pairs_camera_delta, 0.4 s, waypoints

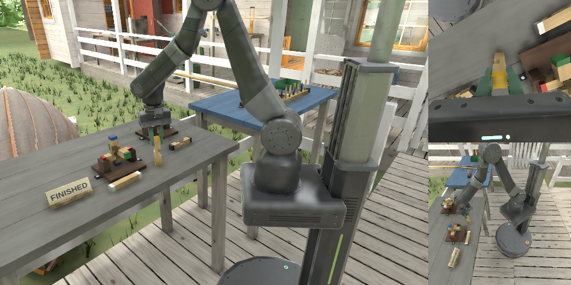R -218 -4 1057, -1 90 43, -89 19 -41, 23. Base. Camera 1404, 0 -90 -44

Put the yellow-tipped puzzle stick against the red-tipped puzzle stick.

position x=-1 y=-24 z=-13 rotation rx=+0.0 ry=-0.2 rz=-0.2 grip=-23 | base forward=+0 left=+0 turn_left=+0.0
